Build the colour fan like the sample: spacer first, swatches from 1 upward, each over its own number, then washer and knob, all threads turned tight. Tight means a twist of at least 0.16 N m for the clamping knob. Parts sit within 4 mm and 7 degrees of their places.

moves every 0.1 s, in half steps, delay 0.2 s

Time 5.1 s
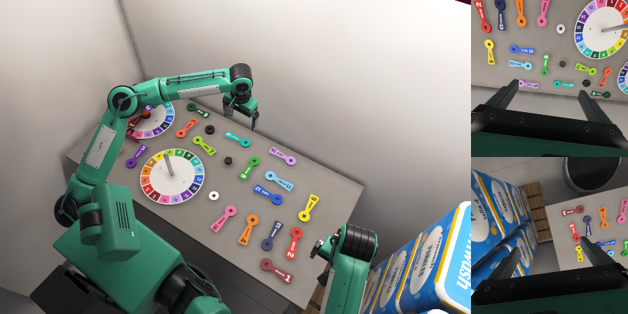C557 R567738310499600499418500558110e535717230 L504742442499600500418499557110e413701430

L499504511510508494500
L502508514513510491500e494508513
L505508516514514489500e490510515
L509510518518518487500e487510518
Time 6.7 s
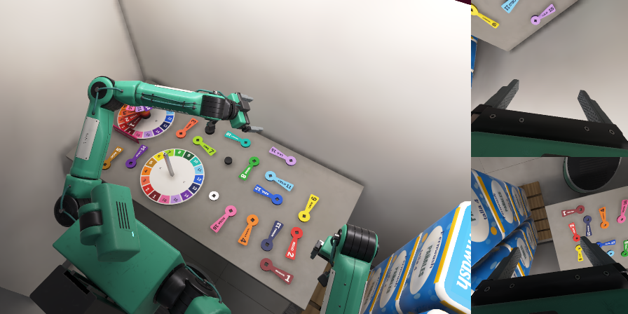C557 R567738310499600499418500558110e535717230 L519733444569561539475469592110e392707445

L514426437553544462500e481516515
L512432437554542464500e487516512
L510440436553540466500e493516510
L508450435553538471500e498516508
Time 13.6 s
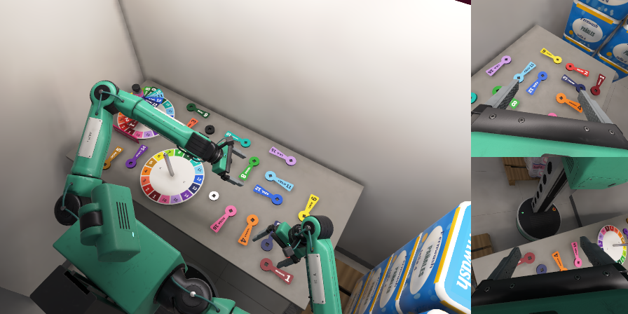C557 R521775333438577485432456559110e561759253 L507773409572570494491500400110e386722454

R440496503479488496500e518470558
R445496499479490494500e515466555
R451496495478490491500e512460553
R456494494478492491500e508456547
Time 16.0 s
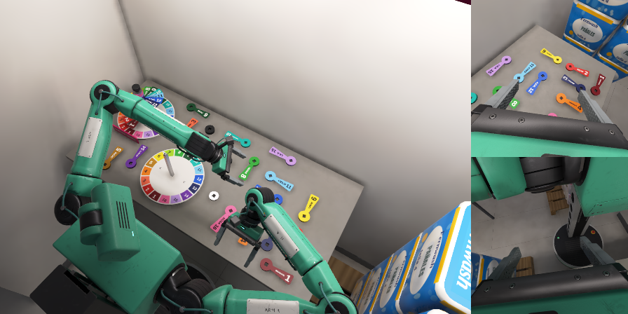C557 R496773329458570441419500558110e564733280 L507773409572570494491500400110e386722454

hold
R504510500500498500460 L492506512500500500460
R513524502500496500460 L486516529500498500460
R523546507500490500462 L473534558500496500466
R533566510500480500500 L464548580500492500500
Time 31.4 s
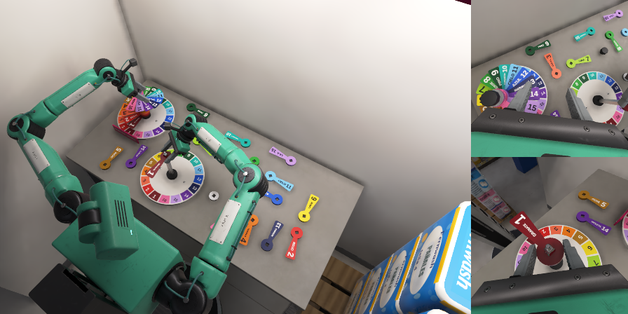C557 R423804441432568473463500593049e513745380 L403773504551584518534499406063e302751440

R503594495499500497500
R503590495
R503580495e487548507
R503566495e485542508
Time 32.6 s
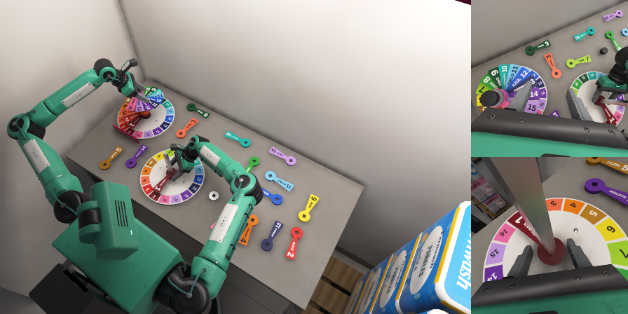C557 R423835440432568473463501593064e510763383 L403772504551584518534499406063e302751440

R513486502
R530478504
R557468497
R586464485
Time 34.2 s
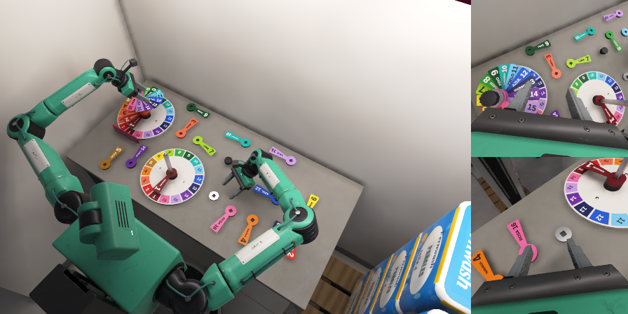C557 R496825409435569468455500589064e554752343 L403772504551584518534499406063e302751440

R615502430499492497500
R615500430498492499500
R615504430500490500500e522506448
R615506430500490500500e517502453
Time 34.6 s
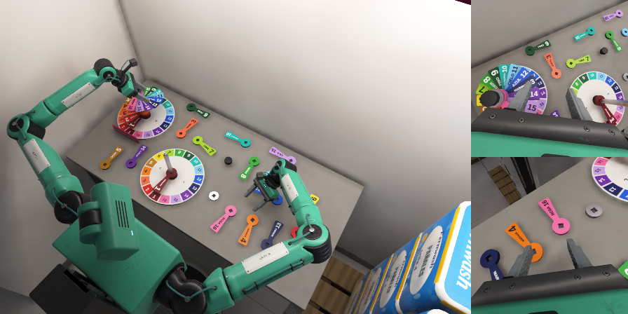C557 R517826397437569464451500587064e560751332 L403772504551584518534499406063e302751440

R613506431501492498500e515504456
R612508433501494498500e513508460
R605510438500494500500e509510464
R592514446e506514479
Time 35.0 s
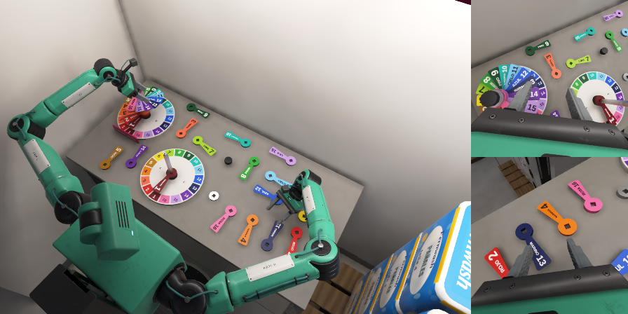C557 R541827383439569461446500584064e564751319 L403772504551584518534499406063e302751440

R573516456e504512488
R555518467499498497500
R535514479
R520510488
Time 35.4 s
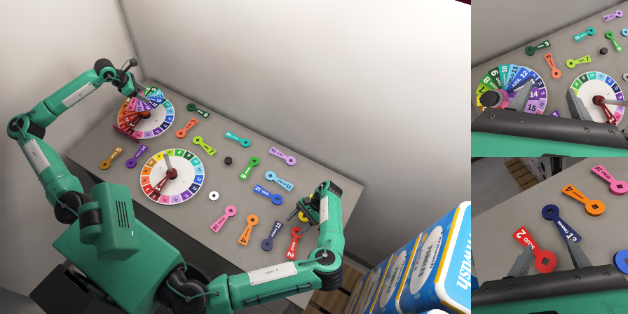C557 R560831372440569460444500583064e566754312 L403772504551584518534500406063e302751440

R507504495
hold
hold
R499500497
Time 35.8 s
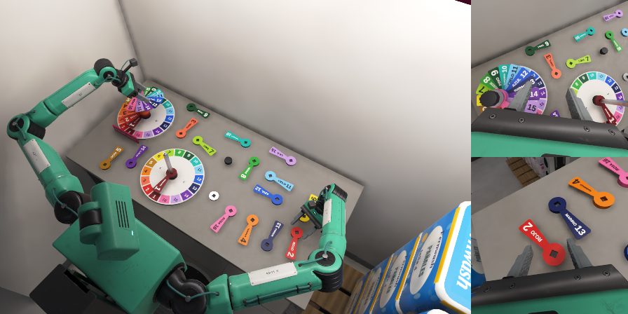C557 R563832370441569459444501583064e566755312 L403772504551584518534499406063e302751440

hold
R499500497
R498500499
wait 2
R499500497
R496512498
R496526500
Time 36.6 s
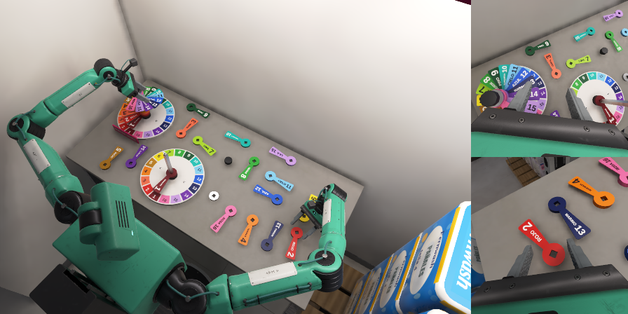C557 R562833370441570459444501583064e566755312 L403772504551584518534499406063e302751440

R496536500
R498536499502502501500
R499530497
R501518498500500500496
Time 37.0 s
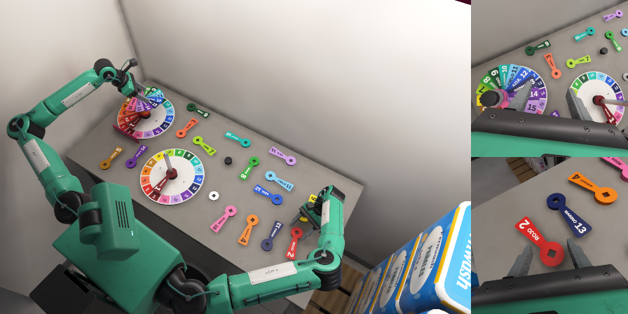C557 R562837371441569459444501583064e566757314 L403772504551584518534499406063e302751440

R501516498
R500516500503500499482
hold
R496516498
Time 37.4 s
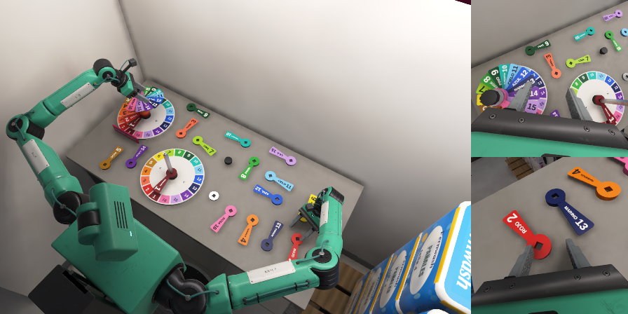C557 R562840371440569459444502583060e565760315 L402772504552584518534500406063e302751440

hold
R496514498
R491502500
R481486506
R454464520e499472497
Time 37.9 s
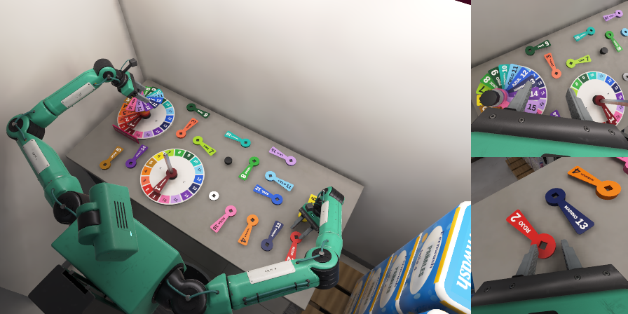C557 R562840371441569459444502583043e566759315 L402772504551584518534499406063e302751440

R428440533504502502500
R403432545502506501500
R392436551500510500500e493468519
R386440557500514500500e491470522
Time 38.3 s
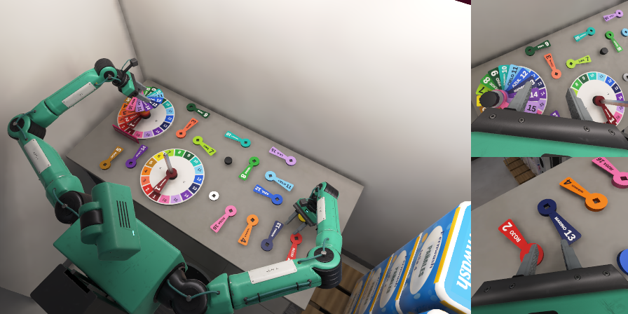C557 R551832376440569460445500584042e565753315 L403772504551584518534500406063e302751440

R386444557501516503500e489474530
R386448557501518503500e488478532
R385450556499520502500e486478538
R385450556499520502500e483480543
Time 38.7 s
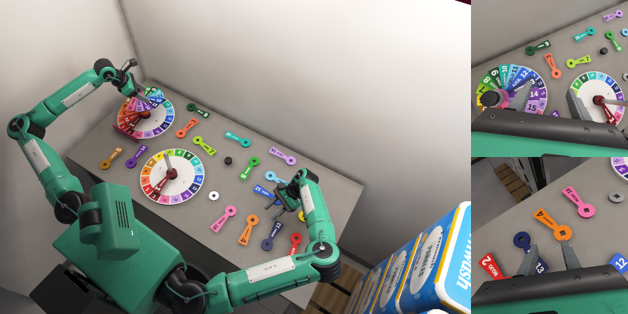C557 R528820388436569466453500589042e563747320 L403772504551584518534499406063e302751440

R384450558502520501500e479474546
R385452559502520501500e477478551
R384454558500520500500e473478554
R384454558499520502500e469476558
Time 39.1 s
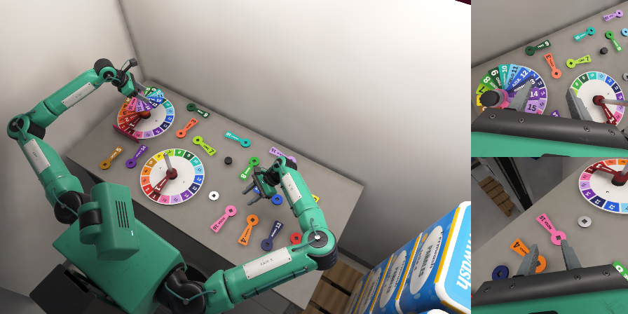C557 R504810400432569475466501594042e560741328 L403772504551584518534499406063e302751440

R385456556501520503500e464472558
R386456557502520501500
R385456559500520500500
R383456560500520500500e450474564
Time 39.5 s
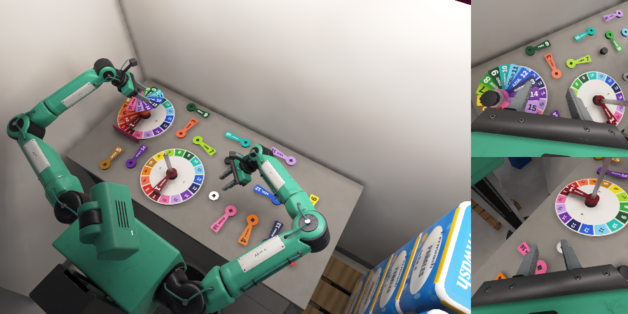C557 R482802411430569483478501597042e554737337 L403772504551584518534499406063e302751440

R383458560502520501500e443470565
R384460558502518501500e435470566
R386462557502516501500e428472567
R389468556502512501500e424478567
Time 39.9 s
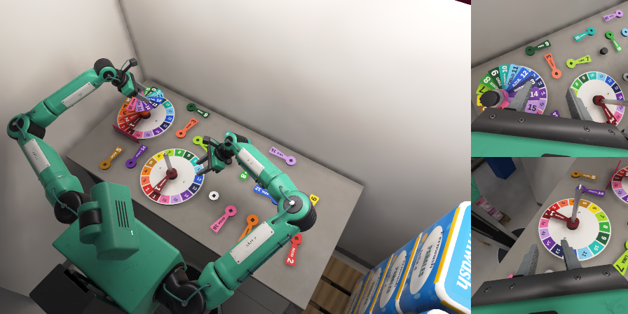C557 R455792425428569494493502600042e541729353 L403772504551584518534499406063e302751440

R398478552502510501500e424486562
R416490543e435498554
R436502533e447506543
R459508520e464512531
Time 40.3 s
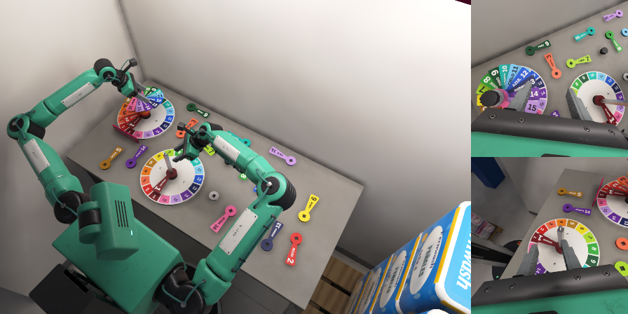C557 R435787436428569499500502600042e529725363 L403772504551584518534499406063e302751440

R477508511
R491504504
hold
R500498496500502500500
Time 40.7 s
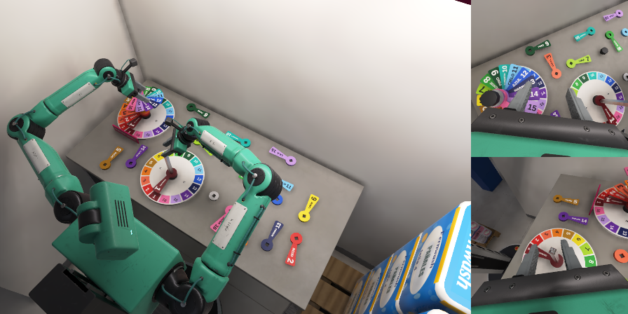C557 R425788441428569500501502600042e521726370 L403772504551584518534499406063e302751440

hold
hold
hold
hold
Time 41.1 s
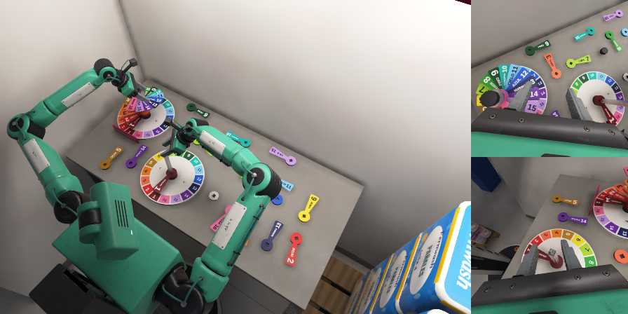C557 R424789441428569500502502600042e520726370 L403772504551584518534499406063e302751440

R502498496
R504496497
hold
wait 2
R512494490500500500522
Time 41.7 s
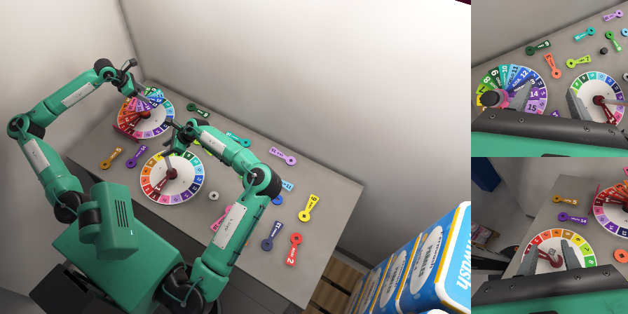C557 R424788442428569500502502600042e520726370 L403772504551584518534499406063e302751440

R528490480
R559490463502498501500
R587496447502496501500
R607508438500492500500e576510438
R614518434498488499500e573516436
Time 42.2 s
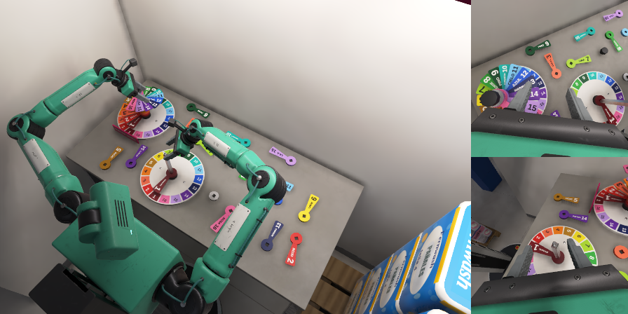C557 R430787438428569500502501600064e526725366 L402773504551584518534499406063e302751440

R616524433500484500500e569522434
R615528432500482500500
R615532430498480499500
R615534430498480499500e551532438
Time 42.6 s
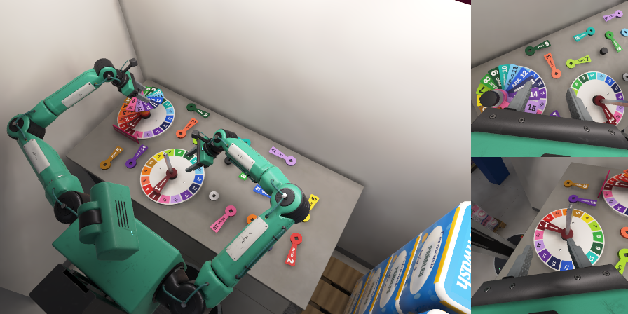C557 R456791424427569494493500600064e545729347 L403773504551584518534499406063e302751440

R616536433500480500500e547532438
R615536432501480498500e541532440
R615538432501480498500e536530442
R614538434498480499500e529526447
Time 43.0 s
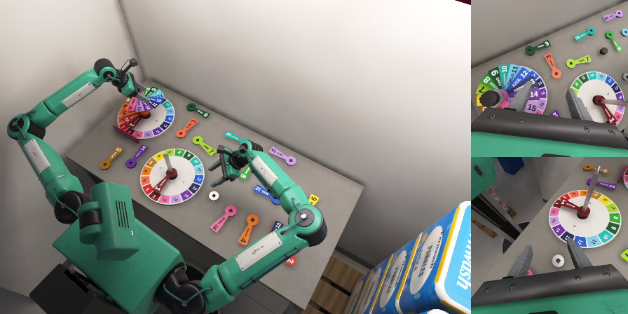C557 R477797412429569486481500598064e554734337 L403772504551584518534499406063e302751440

R615540435498480499500e525526450
R616542433500480500500e522526451
R616542433501480498500
R615542432499478497500
